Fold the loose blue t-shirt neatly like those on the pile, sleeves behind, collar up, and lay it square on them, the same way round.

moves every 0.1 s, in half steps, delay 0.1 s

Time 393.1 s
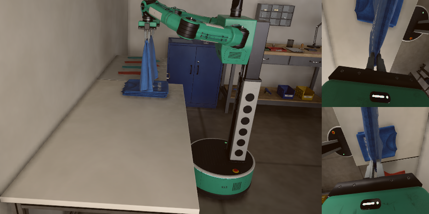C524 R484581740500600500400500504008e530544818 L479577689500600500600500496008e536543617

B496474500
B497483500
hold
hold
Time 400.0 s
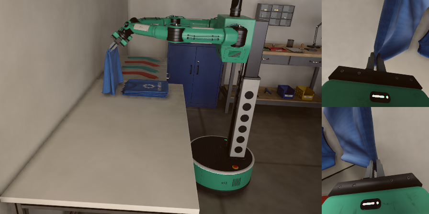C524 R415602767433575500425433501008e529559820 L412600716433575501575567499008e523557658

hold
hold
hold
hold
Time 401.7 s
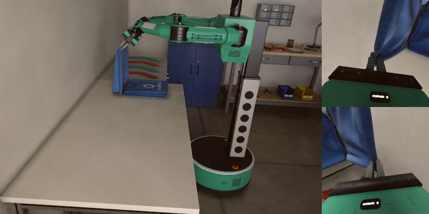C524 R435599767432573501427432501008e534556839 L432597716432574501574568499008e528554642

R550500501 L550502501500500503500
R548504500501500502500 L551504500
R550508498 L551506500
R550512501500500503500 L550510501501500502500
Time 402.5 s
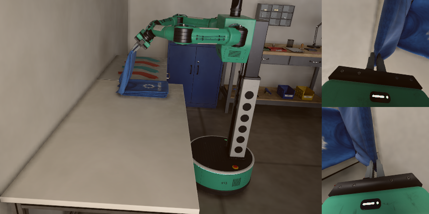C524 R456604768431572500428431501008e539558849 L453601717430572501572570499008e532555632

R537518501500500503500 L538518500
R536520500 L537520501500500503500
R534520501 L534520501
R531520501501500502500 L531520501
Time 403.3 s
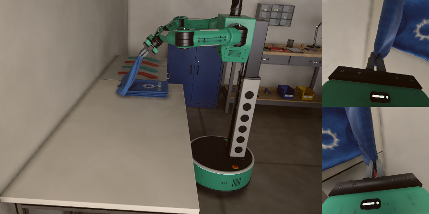C524 R468612768429571501429429501008e541562853 L465609717430571501571570499008e534559629

hold
hold
hold
hold
hold
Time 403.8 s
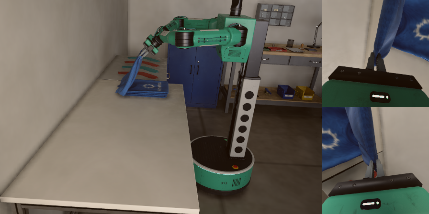C524 R468612768429571501429429501008e541562853 L465609717430571501571570499008e534559629

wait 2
R513506500 L513506500500500503500
R523516500498500501500 L523516500
R528520500500500503500 L528520500
R530522502 L531520501
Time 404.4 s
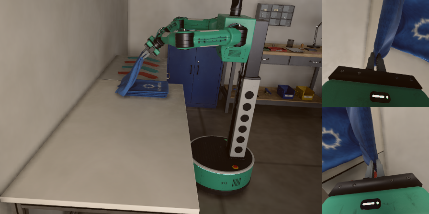C524 R472615768429570500430429501008e542564854 L469613717429570501570571499008e534561628

R531526501e502512503 L533524499
R533526499e502512503 L533526499
R533526499e504516505 L533526499500500503500
R534528501500500503500e505516506 L534528498
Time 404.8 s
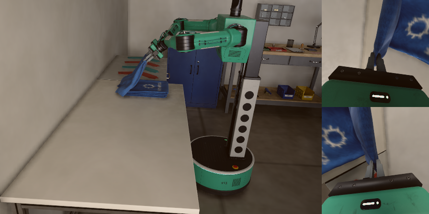C524 R478621768429570500430429501008e543567856 L475618717428570501570572499008e535565627

R536530500e504522502 L536530500
R534530501e505524503 L534528501
R534530501e504520502 L534530501501500502500
R533532499500500503500 L534532501500500503500
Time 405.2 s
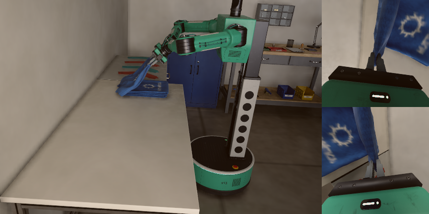C524 R485628768428569500431428501008e544572857 L483626717428569501569572499008e536569626

R533532499 L533532499500500503500e501518502
R531530501 L534532501500500503500e500514503
R531530501500500503500 L531528501e501520502
R530530499 L530528499500500503500e503522500
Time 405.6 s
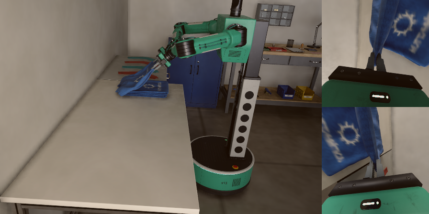C524 R492635768427568500432427501008e546577857 L489633717427568501568573499008e536573627

R528528500 L527528499
R526526500501500502500 L526526500
R524526501 L526524500
R520520499 L523522500500500503500
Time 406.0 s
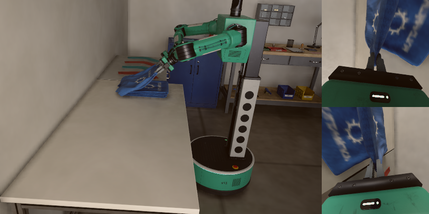C524 R497642768426567500433426500008e547581857 L495639717426568501568574499008e537578627

R513510500498500501500 L513512500
R507504499
L503498500
hold
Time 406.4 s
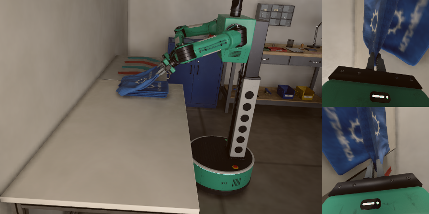C524 R499644768426567500433426501008e547583857 L496641717426567500567574499008e537579627

hold
hold
hold
R502498499 L499498498
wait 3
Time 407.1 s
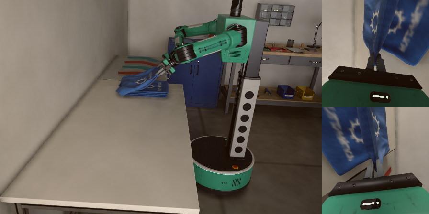C524 R499644768426567500433426501008e547583857 L496641717426567500567574499008e537579627

hold
hold
R506504501501500502500 L508504501501500502500
R511510501500500503500 L513510500
R516516500500500503500 L516514500500500503500
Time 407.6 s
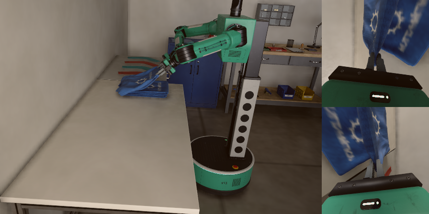C524 R500645768425566500434425501008e547584857 L497642717425567501567575499008e537581627

R518518501501502504500 L518518501499500506500
R520520499501500504500 L518522501
R520522499499500506500 L520524499501500504500
R521526501 L523524500499500506500
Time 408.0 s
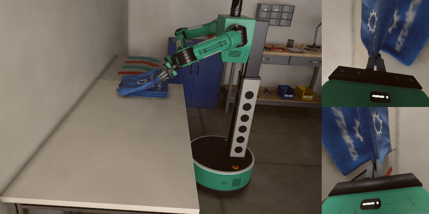C524 R503650768423564500436423501008e549588856 L500647717423564501564577500008e538585628

R521526501501500504500e503518495 L524524501499500506500
R521526501499500506500e505518496 L522526503501500504500
R521528501499500506500e506522495 L524528501501500504500
R524528501499500506500e508524494 L524528501499500506500
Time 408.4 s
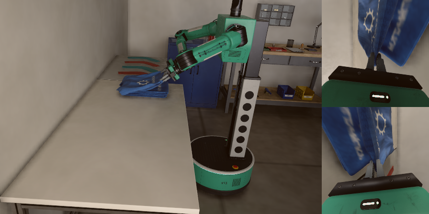C524 R508656768421561500439421501008e550593856 L505653717421562501562579500008e539590629

R524528501499500506500 L523528500499500506500
R521526501501500507500 L523526500501500507500
R523526500501500507500 L522526503499500508500e502522512
R521524501501500507500 L521524501499500508500e502520512
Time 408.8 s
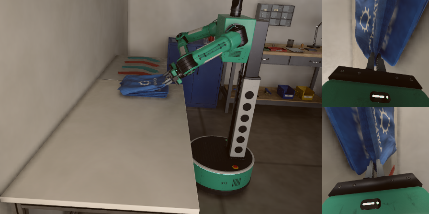C524 R512662768418557500443418501008e552599855 L510660717418558501558582499008e540596631

R520524502499500506500 L520522502501500507500e505522509
R517522499499500506500 L518522501501500504500e505518506
R516522500501500504500 L516522500501500504500
R513518500501500504500 L512518498
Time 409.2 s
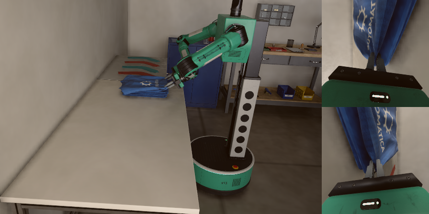C524 R516668768416554500446416501008e554603853 L513665717416554501554584500008e541600633

R510516500 L512516498500500503500
R507508499
hold
hold
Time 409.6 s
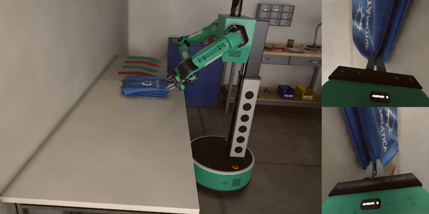C524 R517670768415553500447415500008e554605853 L514667717415553501553585500008e542602634

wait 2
R503500500500500500503 L503498500500500500514
L503498500500500500503
R503498500499500498512 L503498500500500500510
R503494500 L504498499
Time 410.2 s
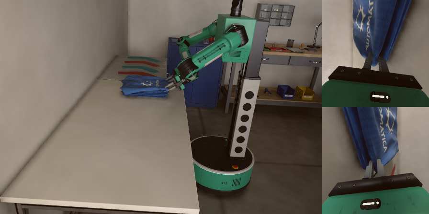C524 R517669768415552500448415501018e554605853 L514667717415553501553585500011e542602634

R510500500 L506494501
R514500499 L513498500
R520500499 L518498501
R527500499 L526496500
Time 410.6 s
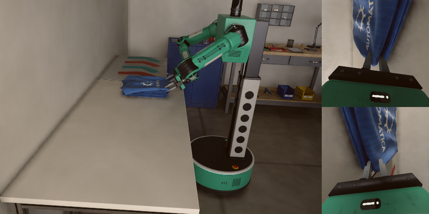C524 R518669768415552500448415501021e555605853 L516666717415553501553585500022e542603633

R533498499e500504497 L530494499
R537496501 L534492498
R538492500500500497500 L537490498e501504502
R538484500500502497500 L538486500500500497500e500500503
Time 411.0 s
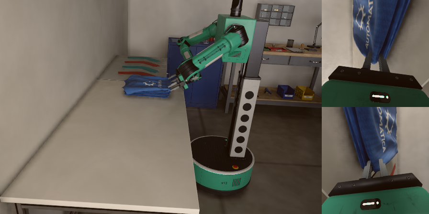C524 R525668768415553500447415501022e556607853 L522665717415553501553585500022e543605634

R536476500501500494500 L534476498499500493500e499494498
R530466499500500490500 L529464498500500490500
R518454501500500487509 L517454499500500487510
R505448503499500483500 L506450498499500483500
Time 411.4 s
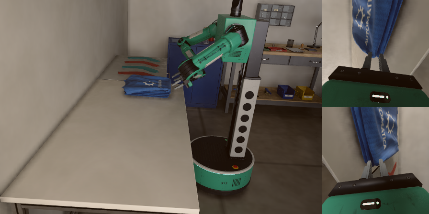C524 R532662768418558500442418501022e555605855 L529659716419558501558581500024e543602632

R497446505499500480519e487454518 L495446494499500483511
R489442506501500479500 L488442494499500480500
R485438507501500479513 L485438494500500477513e488442476
R483440508500500477500 L483438491500500477500e491438476
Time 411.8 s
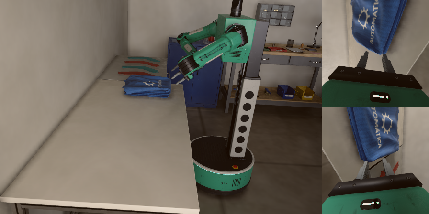C524 R530650769428570500430428501052e553594859 L527647715428570501570572499053e541592627

R480440511501500476511 L478440492500500477510e494438474
R473440511501500476500 L470442491498500476500
R464442513500500474511 L461442490500500474512
R457444514500500474500 L456444489500498474500
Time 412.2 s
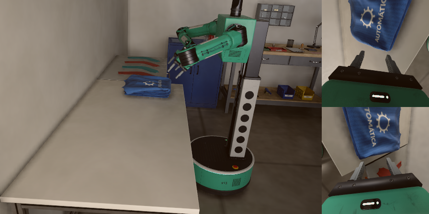C524 R524637771442582501418442501076e552582863 L521634714442582500582558498076e540579621

R451444516500498474511 L450446489500498474511
R447446517500500474500 L444446488500500474500
R446452515498500476511e495454504 L443450487501500476510
R446454515498500476500 L444454488501500476500
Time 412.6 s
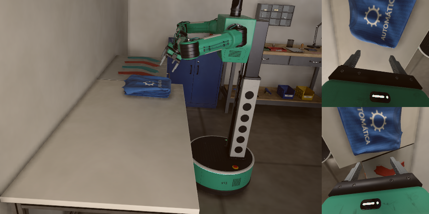C524 R513625775459591500409459501098e551571866 L510623711459591500591541499098e541569618

R446458515500500477504 L444458488500500477504
R447462514500500477500 L446462490498500478500
R449466513501500479503 L447468491499500480504
R450470514501500479500 L448470490499500480500
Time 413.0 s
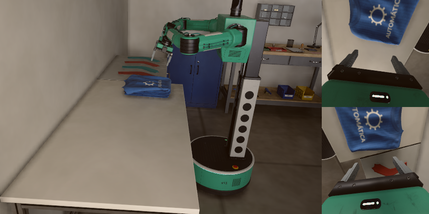C524 R500617778476597500403476501106e548565863 L497614709476597500597524499107e539564621

R450472512501500482503 L450472489501500482503
R453476512500500484500 L453476492499500483500
R466484509498500488500 L467484493500500487500
L486492498e493492511
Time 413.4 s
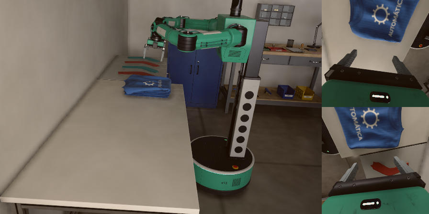C524 R489612781490600500400490501109e545563859 L486609707491600500600509499110e536562626

R501496502
R504496499501500502500
hold
hold
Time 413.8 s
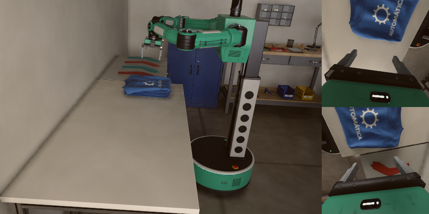C524 R488611781491600499400491501109e545562858 L485608707491600500600509499110e536561625

L500500500
R500502500 L500502500
hold
hold
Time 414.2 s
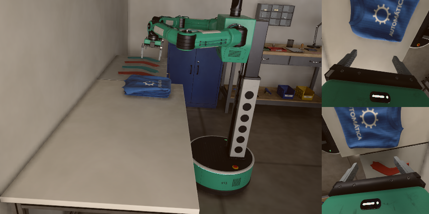C524 R488612781491600500400491501109e545563858 L485609706491600500600509499110e536561626

hold
R488512507499500498495 L486514496502500499495
R472528512496500498488 L473530491503500498488
R462542513495500497500 L463544489505502496500
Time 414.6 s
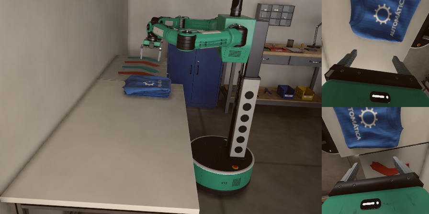C524 R485615782492600498400492501097e544564858 L481612706493600502600508499110e535563626

R458550515495500497492e494520489 L459550487505502496480
R457556517492502496500 L458556485507502497500
R457558517492502496491 L458560485507502497485e496528514
R458564515492500496500 L458566485507500497500
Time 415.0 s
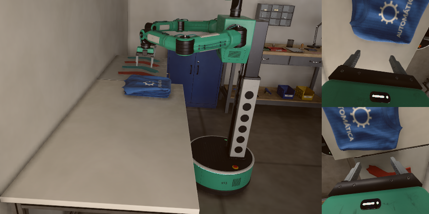C524 R475627786496600493400496502080e543570855 L471625703496600507600504497081e535569628

R461570516492500496491 L460572486507500497491
R463574514492502496500 L464576487509502495500
R466574512492502496500 L468576489507502497500
R473574508 L476574489504502499500
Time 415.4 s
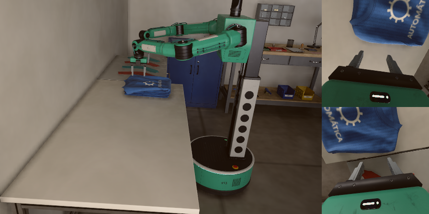C524 R466644789499599487400500503071e542579850 L463642700500599513600500497072e534578632

R478574510497500500500 L478574489503500500500
R481568508 L483570491e494532531
R485564507 L487566493e494526531
R489556506 L489556493
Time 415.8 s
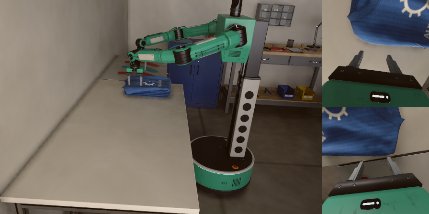C524 R461660791500599486400501503071e541586845 L458658698501599514600500497072e533585637

R494544505 L493546495
R498524501 L500526497
R500506500
L503496500
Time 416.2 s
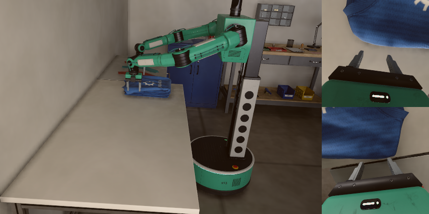C524 R460666792500599486400500503071e541589842 L457665697501599514600500497072e533588639

hold
hold
hold
R503496500 L503496500
R504494502
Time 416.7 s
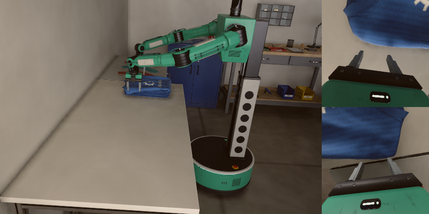C524 R460666792500599486400500503071e541589842 L457664697500599514600500497072e533588640

L503496500
L503496500
hold
hold
R505510503490500500500 L504508499504500499500
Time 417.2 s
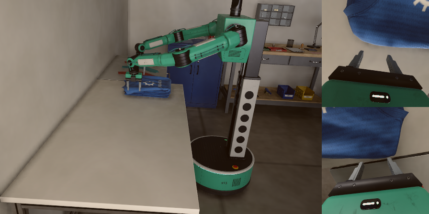C524 R460666792500599486400500503071e541589842 L457664697500599514600500497072e533588639

R506522508483500501500 L506516498510500500500
R506530511478500502500 L506520498513500500500
R507528505476500502500 L504520499516500500500
R508528504474500500500e514528504 L506520501516500500500
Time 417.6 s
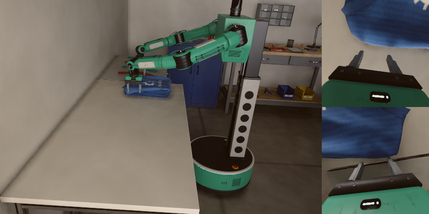C524 R461672793499596471400500503071e545595846 L458669697501597523600500496072e535592638

R506526501476500502500 L506520501516500500500
R506528498484500502500 L505520503510500500500
R506530495493500501500 L505522503504500499500
R505522493497500500500 L503516507
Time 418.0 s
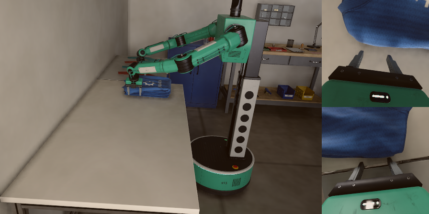C524 R462679793498591459400500503071e547600846 L458674698501595531600500496072e537597638

R504514492 L503512507
R503504485 L503506513
R503500478 L504502517
R501496476 L504498517
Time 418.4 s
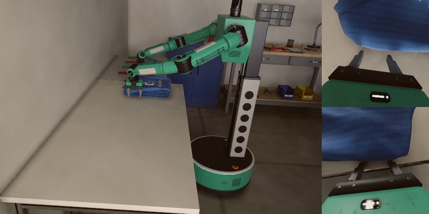C524 R462681790499591459400500503071e547602843 L458676700502595531600500496072e537598640

R501494476 L502498516
R501490476 L502496516e492496516
R501488479500500500497 L503496513e494496515
R502484480 L503496513e495502517
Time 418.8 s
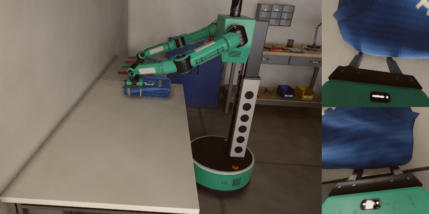C524 R462680785499591459400500504070e546601841 L458675704501595531600500496072e536597641

R502484480 L504498512e495504517
R503486482 L504496512501500502497e494502512
R503486482 L502496512
R504486479 L502494516500502500490
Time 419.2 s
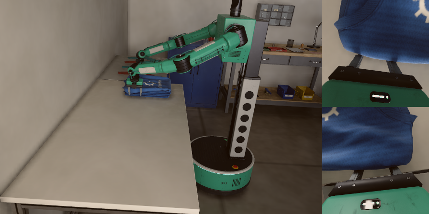C524 R462677783498592460400500505068e545600841 L458676705501595530600500497068e536597642

R503486478 L505492519
L507494522503504500509
R502492480
hold
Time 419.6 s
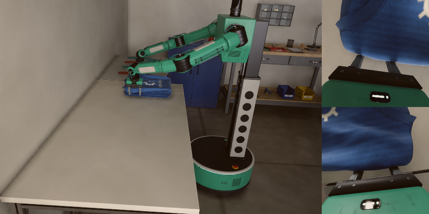C524 R462676782498592461400500504068e545600841 L458675705500596529600500499070e535597642

hold
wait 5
L507494518
hold
hold
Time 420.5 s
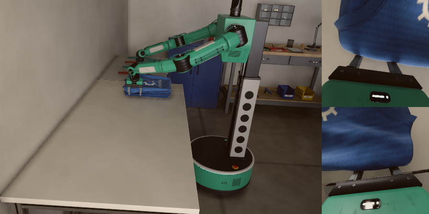C524 R462676782498592461400500504069e545600841 L458675705500596529600500499070e535597642

hold
R503494482
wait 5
R503496495 L508496507
R505496509 L506494495
R503496523 L505494481
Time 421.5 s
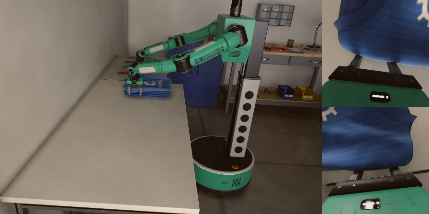C524 R462676783498591460400500503068e545600842 L458675705501595530600500497070e536597642

R503496533 L502492470
R505492535500500500500 L501490469500500500500
R505484529503500500500e500484513 L502482473496500501500
R507468522510500500500 L507468479487500500500
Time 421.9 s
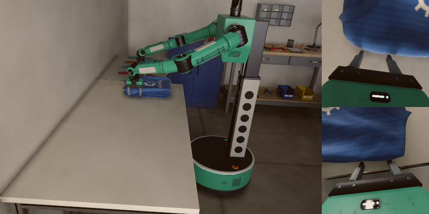C524 R462674789498592460400500503068e546598846 L458673699501596529600500497070e537596638

R511452517517500499503 L510452484480500501503
R516440510518500501500 L514438492478500502500
R522432508518500501510 L518430493480500501507e488454492
R527428499516500500500 L526424500486500501500e492454486
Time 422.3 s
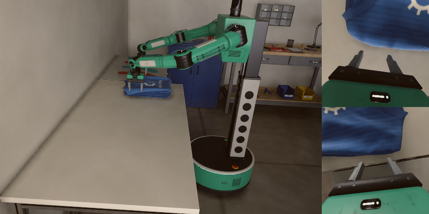C524 R465662792498596472400499503079e546590852 L461661696500599515600500497080e535587634

R532424492516500500508 L530420509491500502508e496458483
R539420484514500502500 L537418514494500502500
R542418479514500502508 L540414522494500502508
R541418478514500502500e490452503 L542414523494500502500
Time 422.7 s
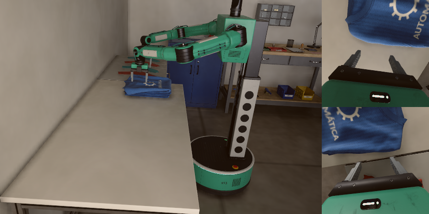C524 R473645789497598483400498504095e546581857 L468643699498600509600503497096e536578629

R541418478514500502506 L540414524496500501506
R536422481513500500500 L535420521496500501500
R532426482511500501504 L532424518494500502505
R529428482511500501500 L528426516493498501500e492462506
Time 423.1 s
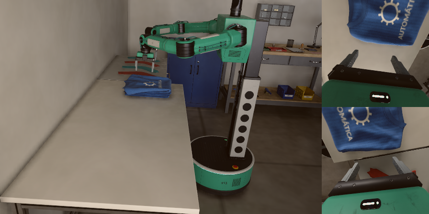C524 R480628784495600493400496503105e545571858 L476626704496600504600505497107e535570627

R527430486508498501504 L525428516494498499503e490460510
R523432487508498501500 L522434515496498501500
R520440489508498501500 L521442514496498501500
R514464492 L513464507
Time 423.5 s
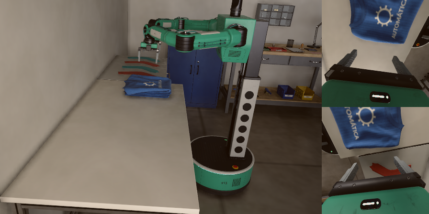C524 R485614781494600499400494502109e543564856 L481611707495600500600505498110e534562628

hold
hold
hold
L503498500
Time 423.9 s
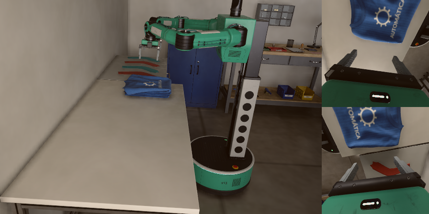C524 R485613781495600500400495502109e543563856 L481610707495600500600505498110e534562628

hold
L504496499
R504498499 L504498499
hold
L503498500
